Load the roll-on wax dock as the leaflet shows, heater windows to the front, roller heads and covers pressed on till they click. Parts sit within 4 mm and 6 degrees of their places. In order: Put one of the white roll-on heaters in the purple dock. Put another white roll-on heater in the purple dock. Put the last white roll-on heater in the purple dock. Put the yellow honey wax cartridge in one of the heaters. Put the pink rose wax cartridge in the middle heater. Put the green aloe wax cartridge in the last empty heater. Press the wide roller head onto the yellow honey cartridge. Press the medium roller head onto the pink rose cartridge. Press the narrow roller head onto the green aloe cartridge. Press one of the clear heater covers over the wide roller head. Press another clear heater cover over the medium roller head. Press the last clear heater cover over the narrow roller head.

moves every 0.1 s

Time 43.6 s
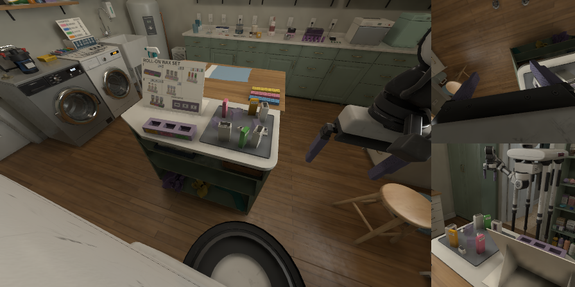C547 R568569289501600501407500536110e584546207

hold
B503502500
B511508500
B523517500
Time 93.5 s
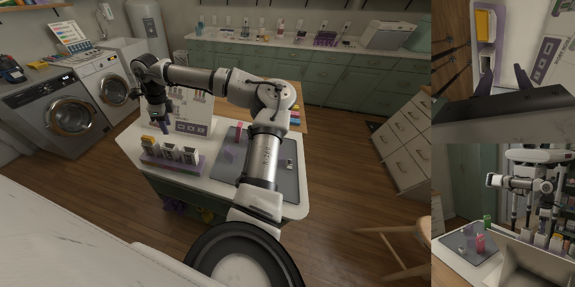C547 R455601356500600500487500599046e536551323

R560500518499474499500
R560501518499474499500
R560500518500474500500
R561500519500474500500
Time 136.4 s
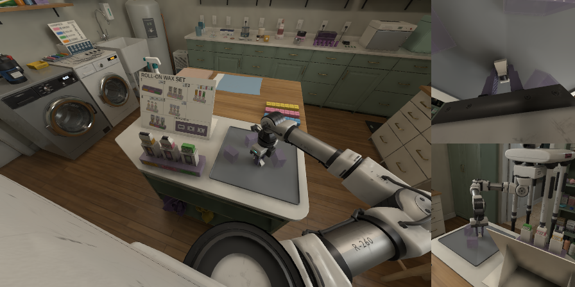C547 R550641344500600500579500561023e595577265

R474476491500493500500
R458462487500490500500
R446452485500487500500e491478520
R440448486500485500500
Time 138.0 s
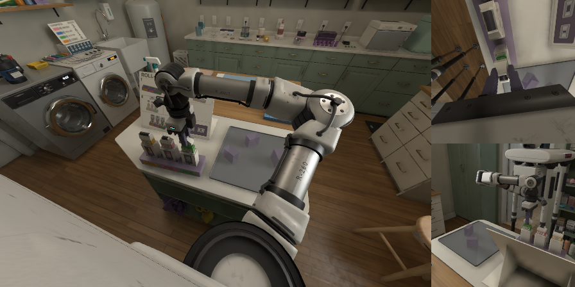C547 R473602338500600500525499597023e559552311

R500505500
hold
hold
hold
R501504500
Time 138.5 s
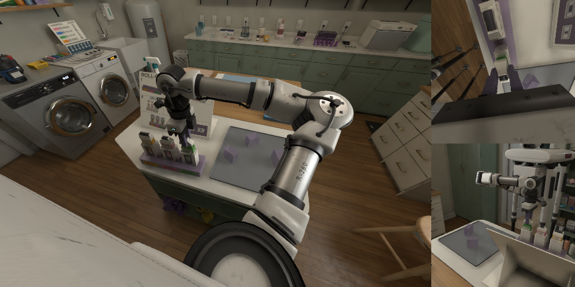C547 R473603338500600500525500597023e560553311

R502508500500499499500
R502509500
R500507500
R500507500
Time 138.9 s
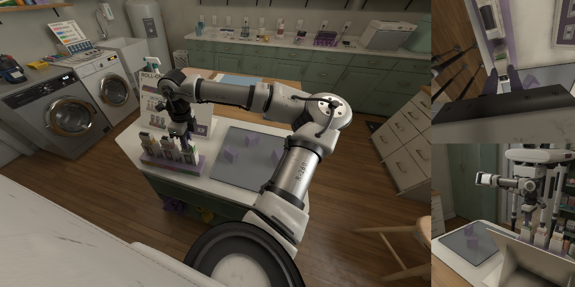C547 R474606338501600500524500597023e560554311

R500510500
R500512500
R500514500
R500513501
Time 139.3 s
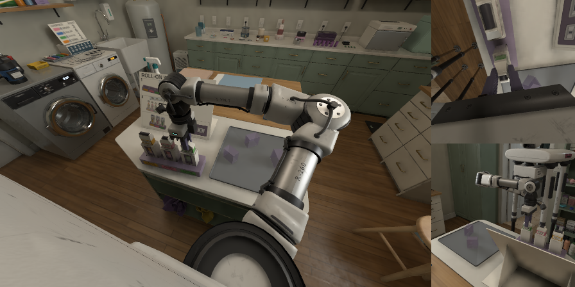C547 R474607338501600501524499597023e560555312

R500512501499500500500
R500507501
R500502500
R500501500
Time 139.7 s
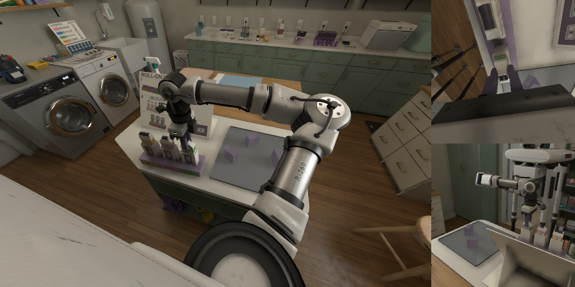C547 R474607338501600500524500597023e560554311

hold
hold
R500501500500500500537
hold
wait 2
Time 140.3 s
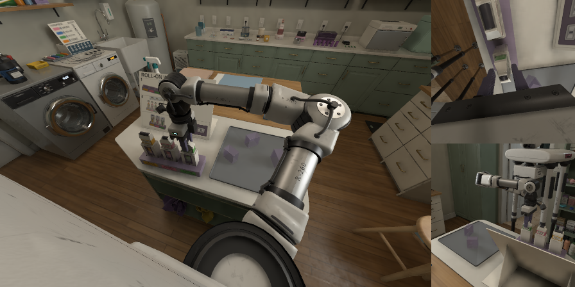C547 R474607338501600500524500597043e560554311

hold
hold
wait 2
R502498500500501500500
R505493499500502500500
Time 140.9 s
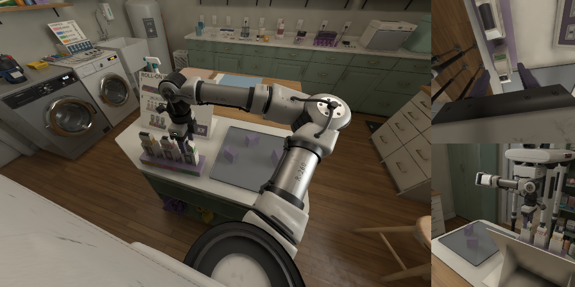C547 R474607338501600500524500597060e560554311

R512485498500504500500
R523475496500508500500
R533474496500512500500
R539482497500514500500
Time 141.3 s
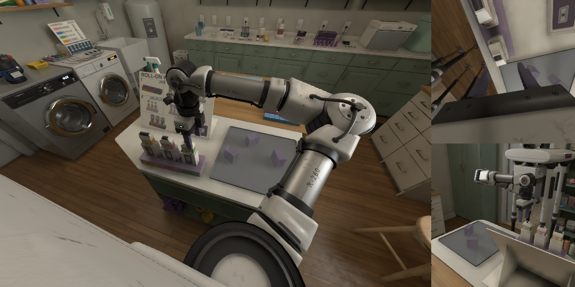C547 R481600337501600500533500595060e567550304

R541493501500515500500
R541502505500516500500e525506474
R540513509500516500500e523513478
R539526513500516500500e520515481
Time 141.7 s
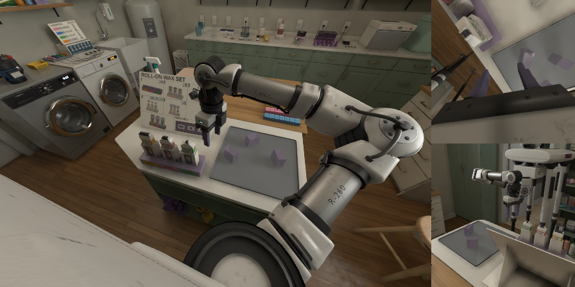C547 R498598338500600500553500585060e577553293

R538535517500515500500e517517484
R536540520500515499500e514519488
R531540520500513499500
R523537517501510499500
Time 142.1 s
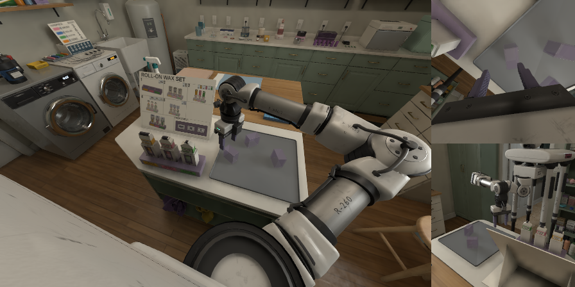C547 R515614346500600500572500570060e583560288

R514528511501506500500
R506516505
R502507502500501500500
hold
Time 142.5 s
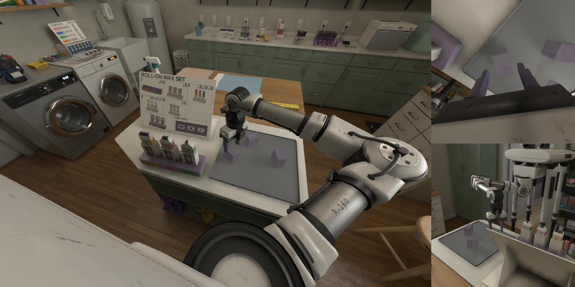C547 R518623349500600500576500565060e585564287

hold
hold
R499507499500499500500
R498516499500498500500
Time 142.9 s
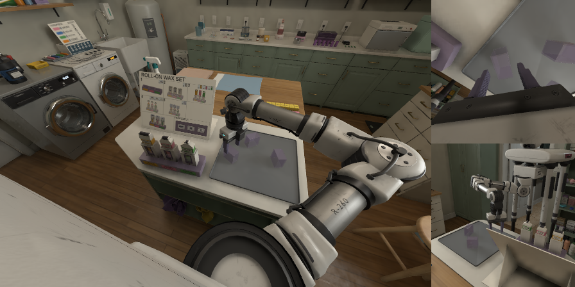C547 R518624349500600500576500565060e585565288

R498524499
R499527500500499499500
R500523499
R500515500
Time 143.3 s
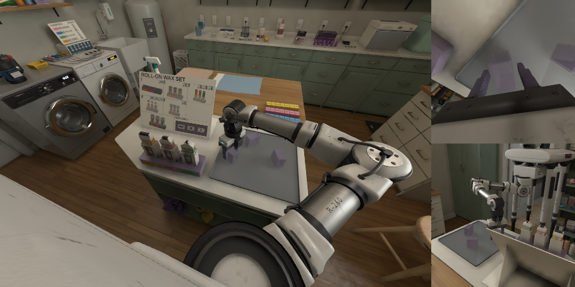C547 R518634349501600500574500567060e585569289

R500507500
hold
hold
hold
R500500500501500500466
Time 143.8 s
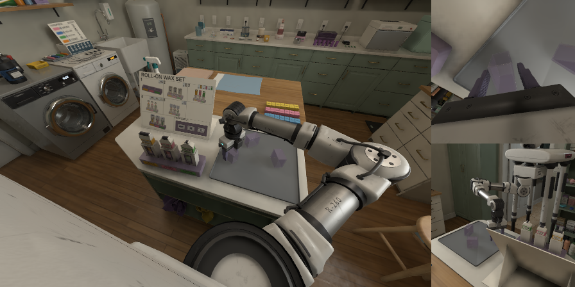C547 R518636349501600500574499567060e585570289

hold
hold
hold
hold
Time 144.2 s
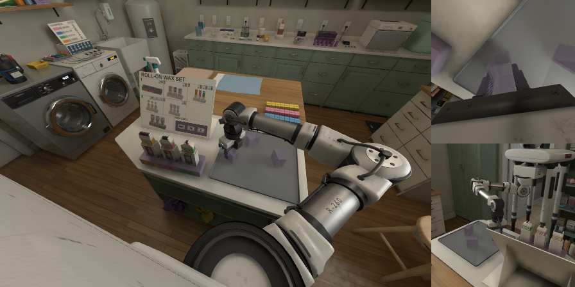C547 R518635349501600501574499567038e585570289

R500500500
R498498501499499500500
R494495502
R482485504500497500500
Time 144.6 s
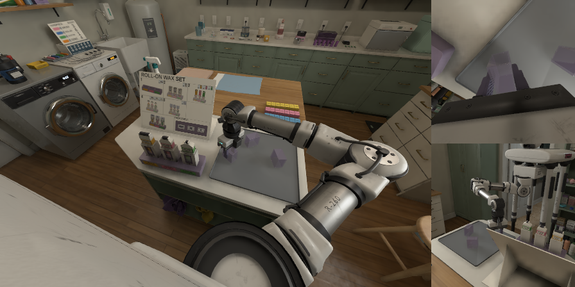C547 R516634350501600500574500568037e584569290

R467471507500494500500
R453458510500491500500
R443451511500489500500
R439448509500488500500
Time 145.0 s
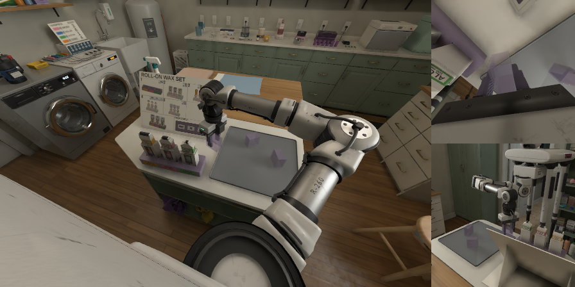C547 R495616353501600500564499577037e573562302

R438447507500488500500
R438448504500489501500
R438450501500489501500
R438458499500488500500
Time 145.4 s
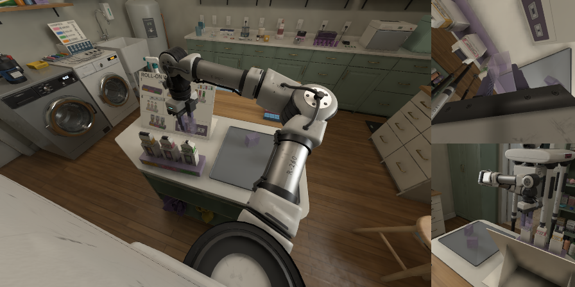C547 R469595354501600500550500587037e553551315

R438470496501488500500
R439483494501488500500
R440493492500489501500
R443499490500489501500
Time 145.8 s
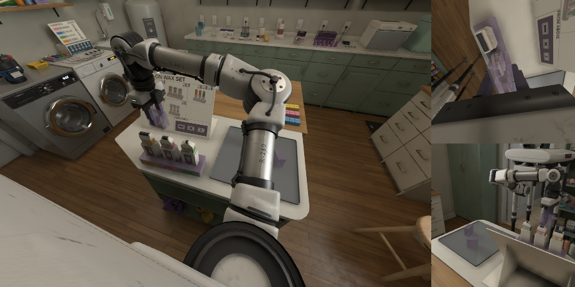C547 R444588351501600500534500594037e531546323

R449501489500490500500
R462501490501493500500
R478501494501496501500
R491503498500498501500
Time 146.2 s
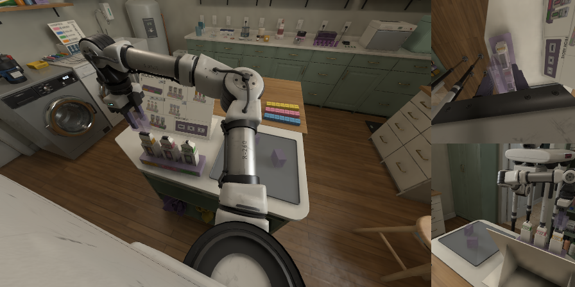C547 R430589348500600501525499597037e517546325

R498505500
R500506500
hold
hold
